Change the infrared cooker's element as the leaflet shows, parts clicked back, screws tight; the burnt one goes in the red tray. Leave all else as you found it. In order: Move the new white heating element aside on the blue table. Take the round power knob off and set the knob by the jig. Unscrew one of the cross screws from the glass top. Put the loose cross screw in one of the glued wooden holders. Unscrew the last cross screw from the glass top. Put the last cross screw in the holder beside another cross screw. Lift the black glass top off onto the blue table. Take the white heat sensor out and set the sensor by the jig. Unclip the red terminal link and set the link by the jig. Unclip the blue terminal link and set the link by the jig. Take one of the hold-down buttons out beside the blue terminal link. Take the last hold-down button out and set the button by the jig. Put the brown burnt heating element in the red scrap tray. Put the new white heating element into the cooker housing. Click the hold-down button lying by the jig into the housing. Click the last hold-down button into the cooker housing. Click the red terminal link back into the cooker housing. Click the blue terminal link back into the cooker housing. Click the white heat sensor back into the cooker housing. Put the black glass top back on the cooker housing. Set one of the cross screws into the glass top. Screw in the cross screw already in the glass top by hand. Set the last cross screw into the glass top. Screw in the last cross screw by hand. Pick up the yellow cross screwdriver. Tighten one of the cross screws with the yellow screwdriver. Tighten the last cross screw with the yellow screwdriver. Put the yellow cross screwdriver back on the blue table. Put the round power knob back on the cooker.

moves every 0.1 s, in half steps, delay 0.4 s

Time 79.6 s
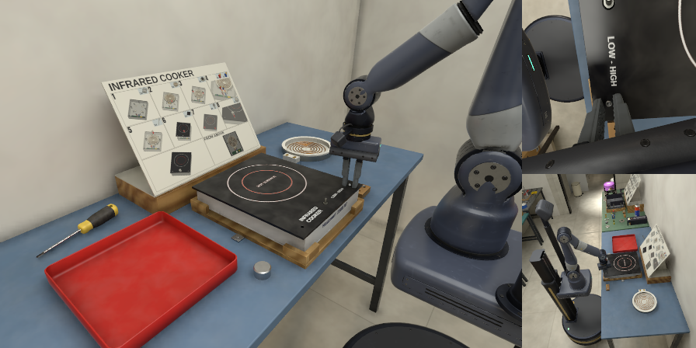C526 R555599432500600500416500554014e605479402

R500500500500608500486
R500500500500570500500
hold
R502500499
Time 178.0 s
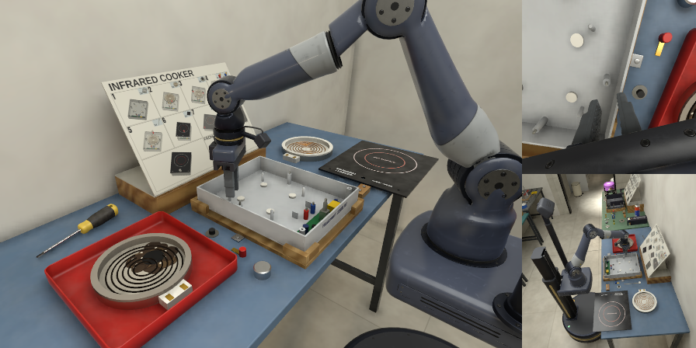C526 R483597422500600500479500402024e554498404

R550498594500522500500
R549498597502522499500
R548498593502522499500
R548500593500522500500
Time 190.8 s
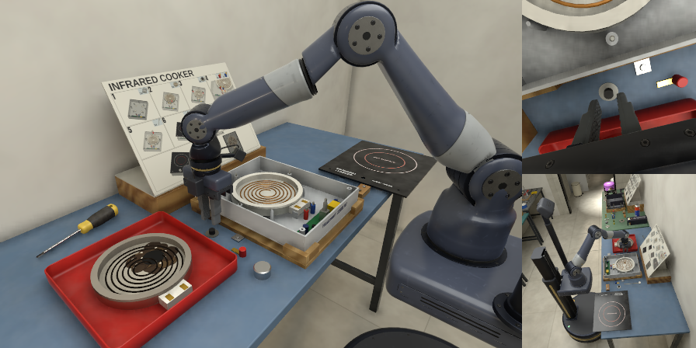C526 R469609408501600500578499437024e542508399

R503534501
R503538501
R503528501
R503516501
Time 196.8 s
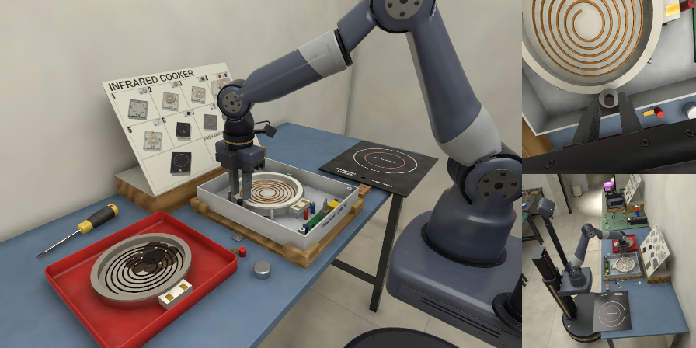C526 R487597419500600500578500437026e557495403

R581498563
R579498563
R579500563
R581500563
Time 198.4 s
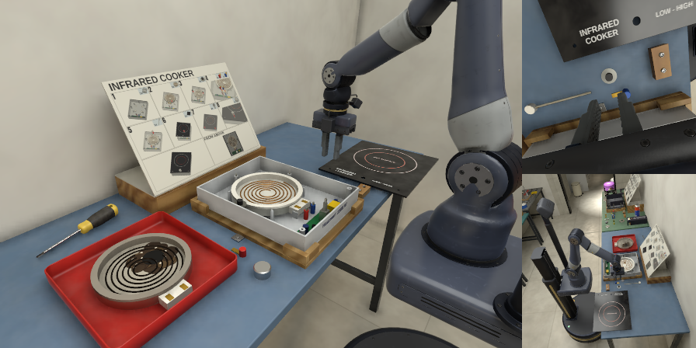C526 R551597469500600500578500437026e590484416

hold
hold
hold
hold
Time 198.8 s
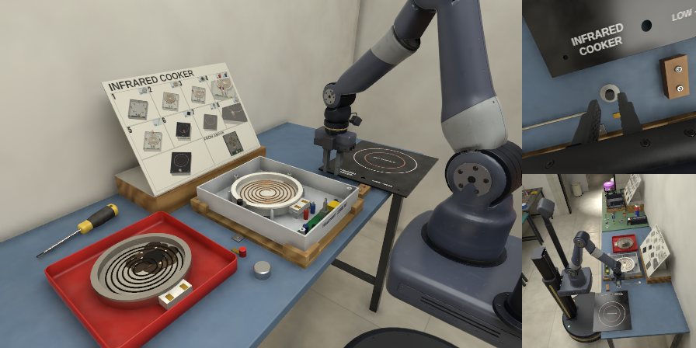C526 R552609470500600500578500437026e585488424

R497500499
hold
hold
hold
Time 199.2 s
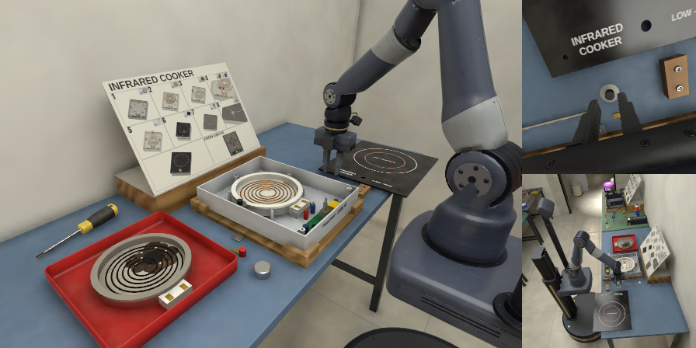C526 R552609470500600500578500437026e585488424

R501520497
R501540497
R501538497
R502524499
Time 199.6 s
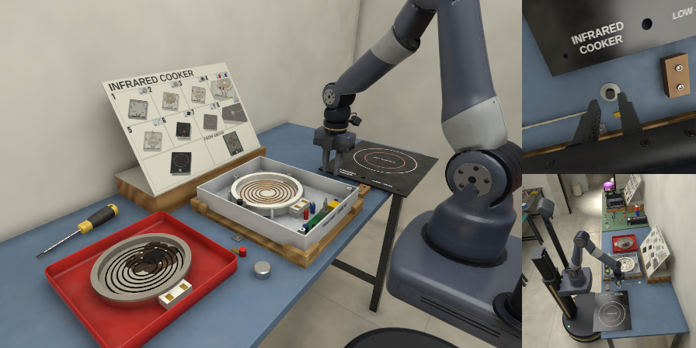C526 R552609470500600500578500437026e585488424

R502516499
R502510499
hold
hold
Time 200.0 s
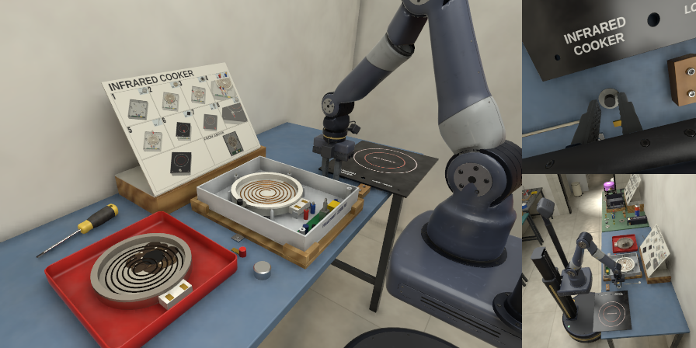C526 R552616470500600500578500437026e582490428

R500500500500500500474
hold
hold
R502498499
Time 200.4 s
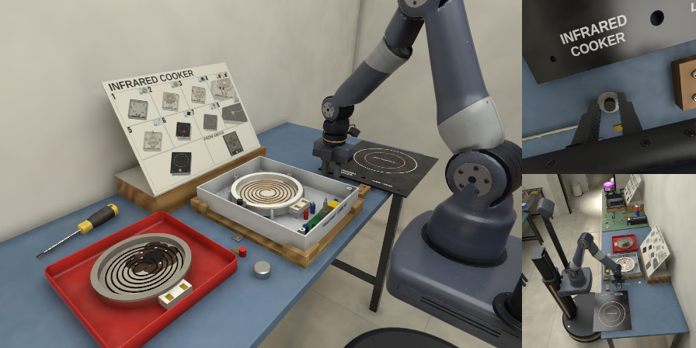C526 R552618470500600500578500437026e581491429

hold
hold
hold
R500458500
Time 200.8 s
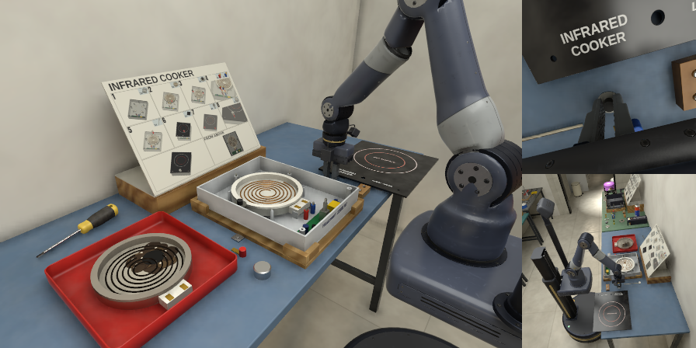C526 R552618470500600500578500437014e581491429

R500418500
R499406498
R494414496
R477430492
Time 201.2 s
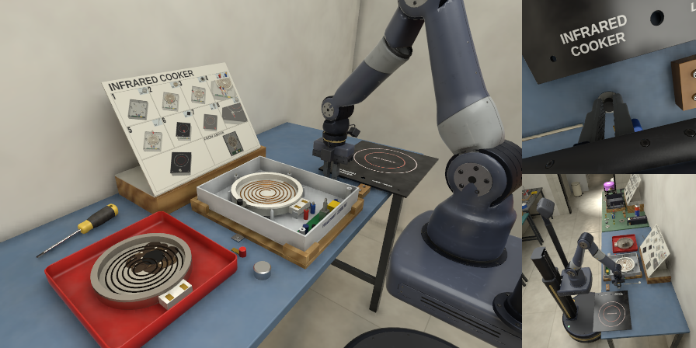C526 R552617470500600500578499437014e581491429

R458450487
R435474478
R419490474
R412500473
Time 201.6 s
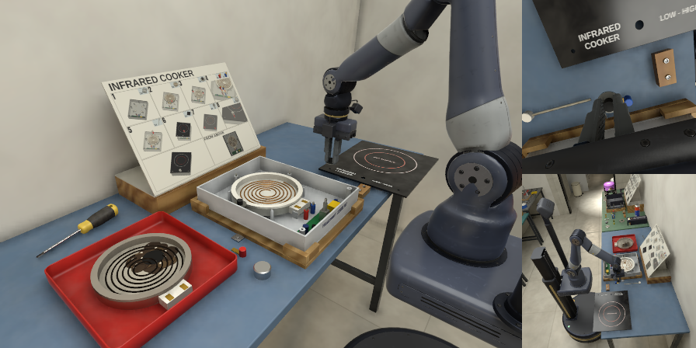C526 R550597469500600500578500437014e589485419

R412502473
R425514474
R440524479
R468518489
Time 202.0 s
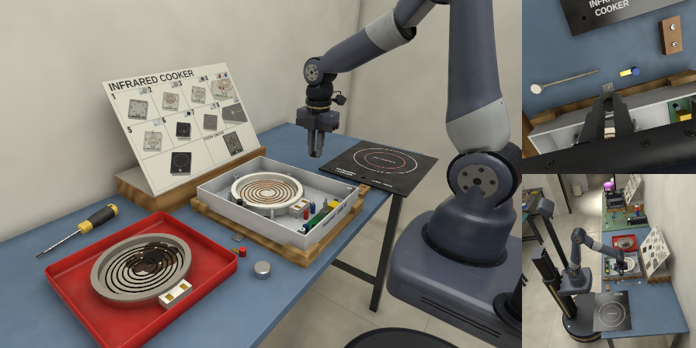C526 R535593465501600500578500437014e585485416

hold
hold
hold
hold
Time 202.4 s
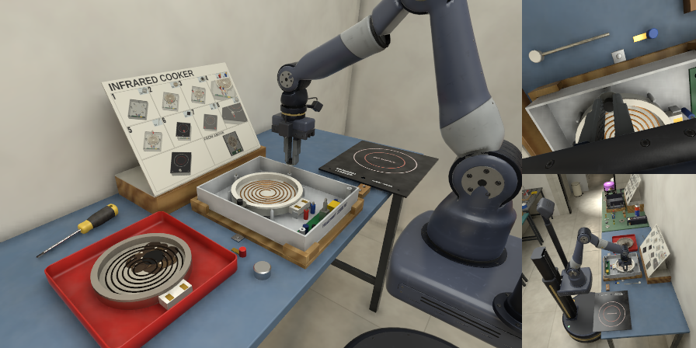C526 R519596460501600500578499437014e575489418

hold
hold
hold
hold
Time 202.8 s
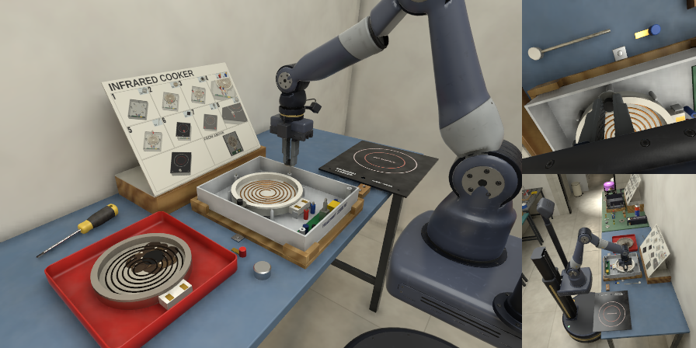C526 R519596460500600500578500437014e575489418

R502518499
R504534499
R502532499
R500518500
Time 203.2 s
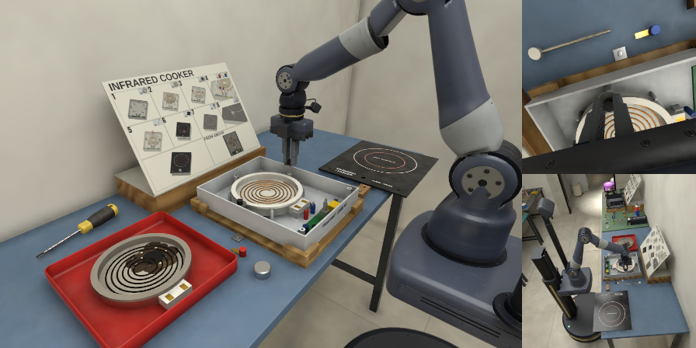C526 R519596460500600500578500437014e575489418

R502516499
R502518499
R503516501
R503518501
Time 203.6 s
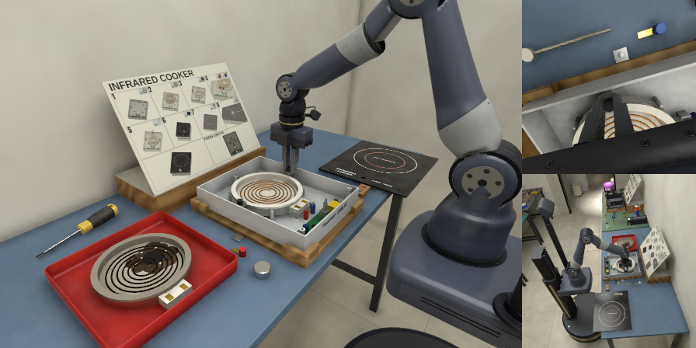C526 R519602460500600500578500437014e572491419

R503520501
R503518501
R503508501
R503496501
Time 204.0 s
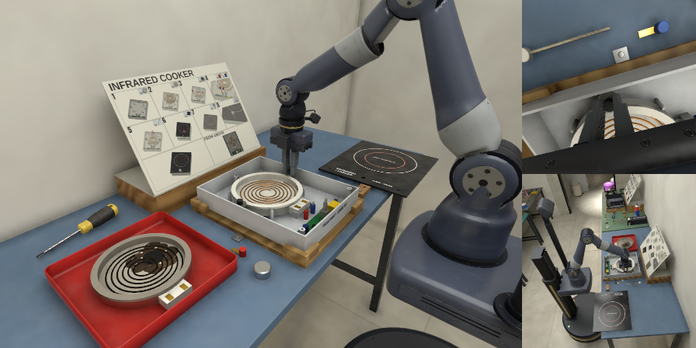C526 R519604459500600500578500437014e571491420

R503494501
hold
hold
R502498499
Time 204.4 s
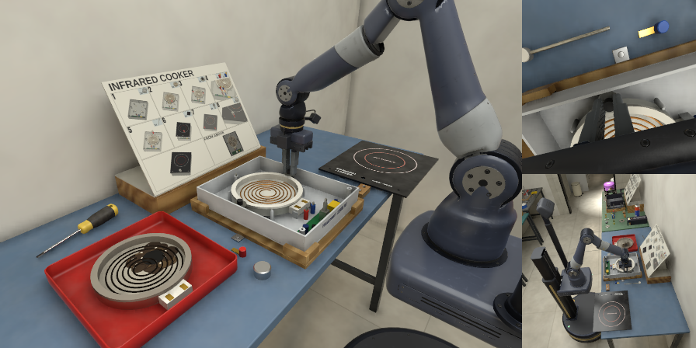C526 R519604459500600500578500437014e571491420

hold
hold
hold
R502498499500500500512
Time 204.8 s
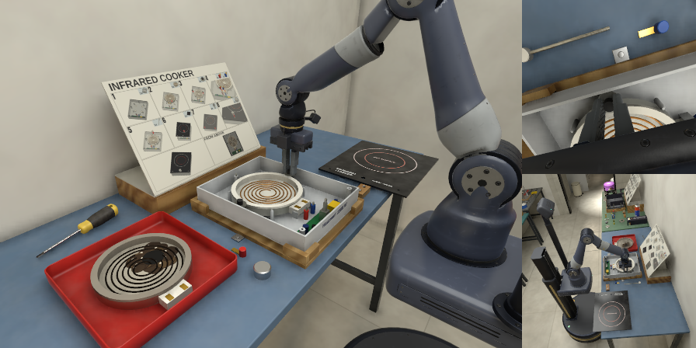C526 R519604459500600500578500437014e572491420

hold
hold
hold
R501484497
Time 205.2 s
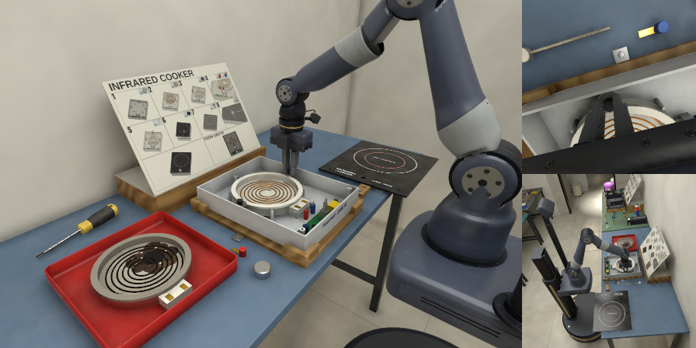C526 R519604459500600500578500437014e571491420

R500448494
R491430478
R478454444
R466484419
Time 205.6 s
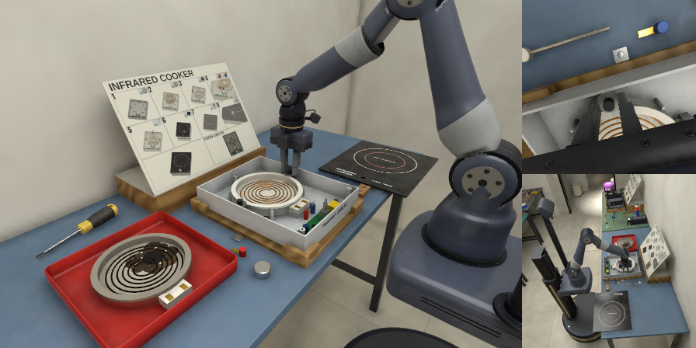C526 R519603459500600500578500437026e572491420

R461496408
R462498403498500501503
R462500403
R462500403
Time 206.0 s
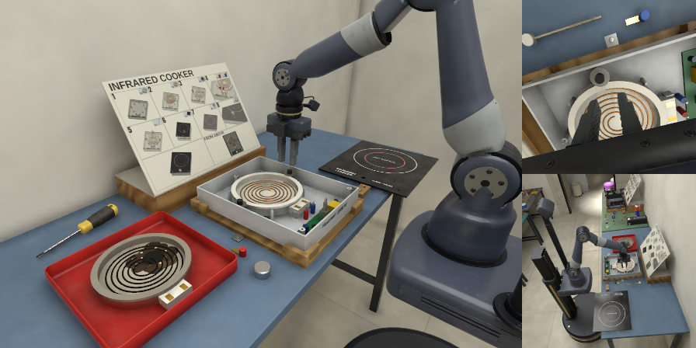C526 R516593451500600500578500437026e575488414

R462498405
R462498403
R462500403
R460500404
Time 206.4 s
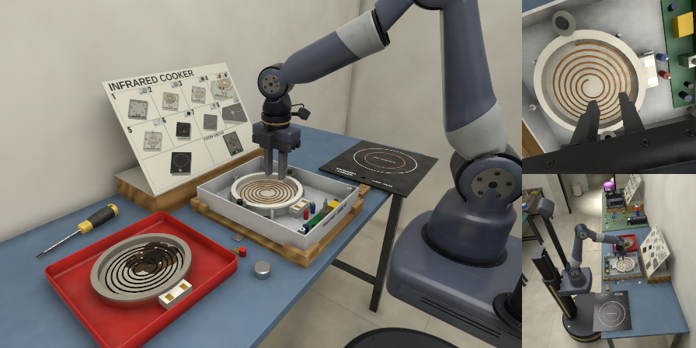C526 R506593430500600500578500437029e573487406

R462500405
R465506411
R470520426
R479544448
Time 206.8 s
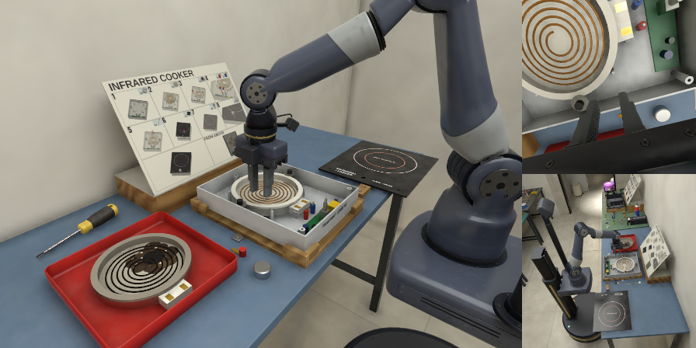C526 R497593408500600500578500437029e569488399

R490574474
R497576493
R502544499
R503510501
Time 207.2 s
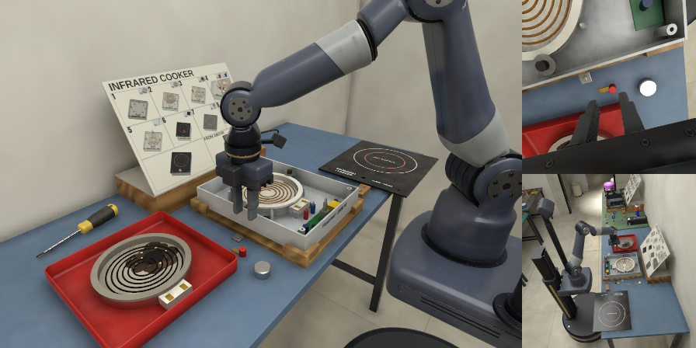C526 R490596391500600500578500437029e562491392

hold
hold
hold
R501520502500498500500
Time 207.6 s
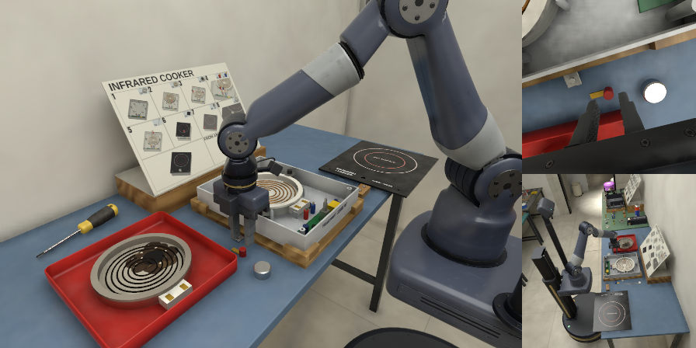C526 R489609388500600500578500437029e555496390

R501540502
R501538502
R503524501
R503514501
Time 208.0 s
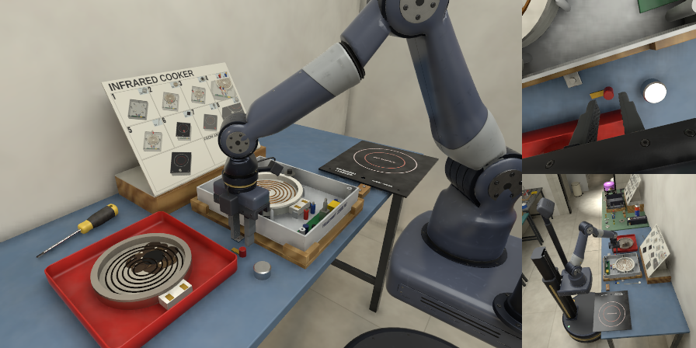C526 R489609388500600500578500437029e555496390

R503508501
hold
R503500501
R502500499500500500471
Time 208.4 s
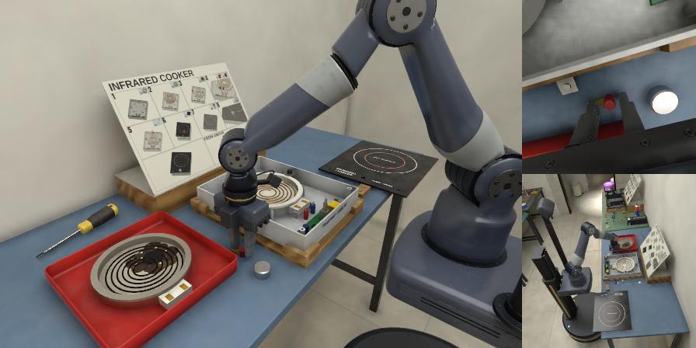C526 R488616389500600500578500438029e551500390

hold
hold
R501498502
hold
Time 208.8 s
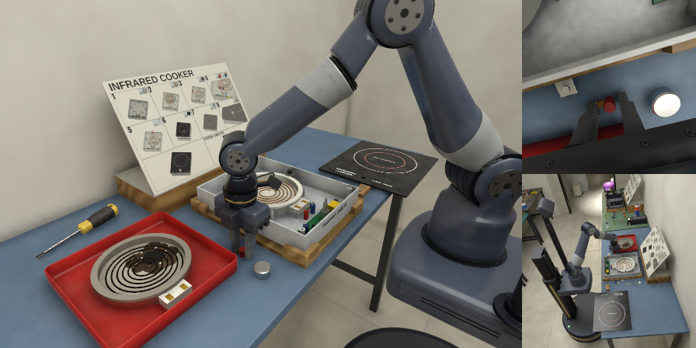C526 R489617389500600500578500438029e550500390

hold
hold
hold
R503456501
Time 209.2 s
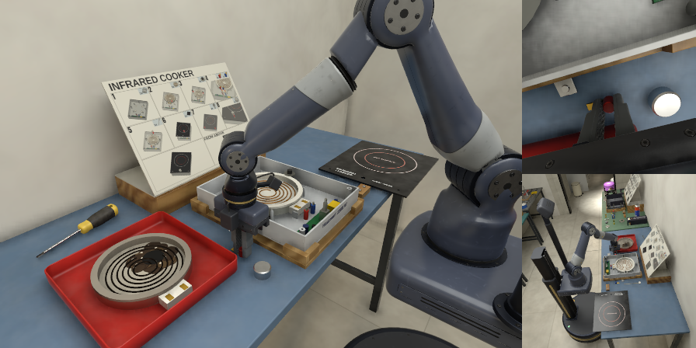C526 R488617389500600500578500438015e550500390

R503414501
R505402502
R511414506
R527432519
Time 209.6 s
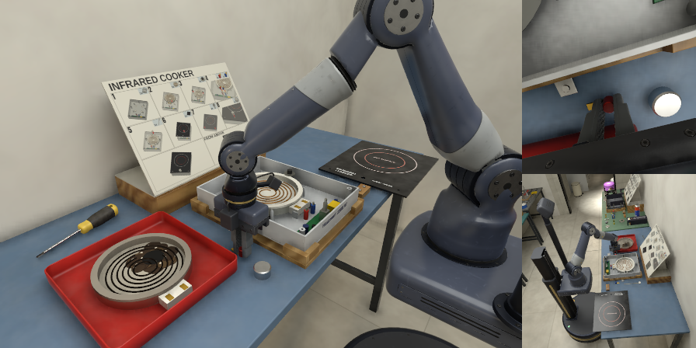C526 R488617389500600500578500438015e550500390

R547454533
R565478545
R575492554
R579500557
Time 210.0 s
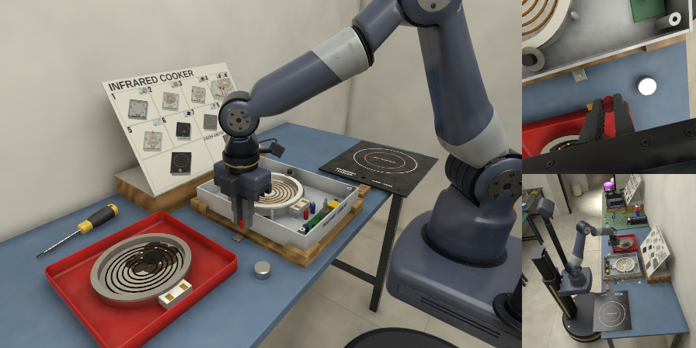C526 R490597390500600500578500438015e560493391

R583500557
R580498556
R577502553
R565518545
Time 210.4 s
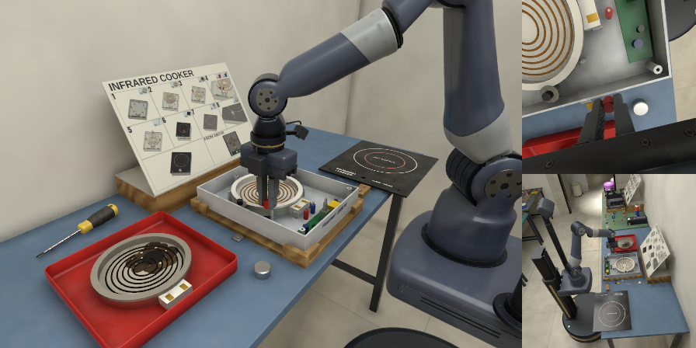C526 R504593400500600499578500438015e572486394

R548532535
R524524518
R509508505
hold
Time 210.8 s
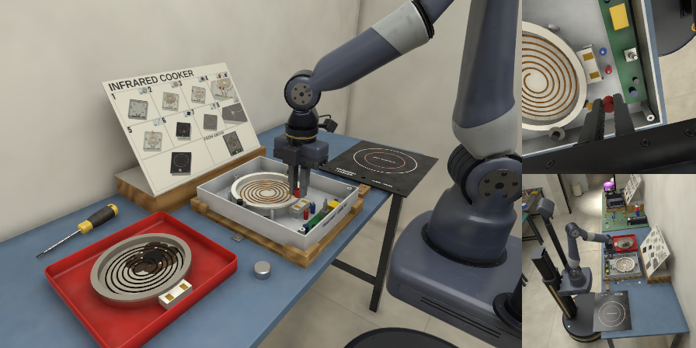C526 R521593411500600499578500438015e585482397

hold
hold
hold
R501518502501502502500
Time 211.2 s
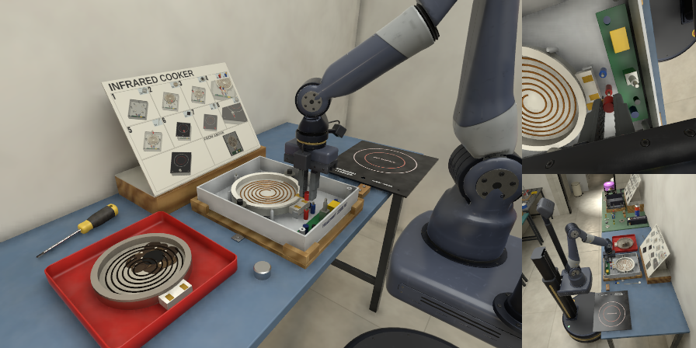C526 R526598415500600500578500438015e586482398

R502534499
R502532499
R500520500
R503516501
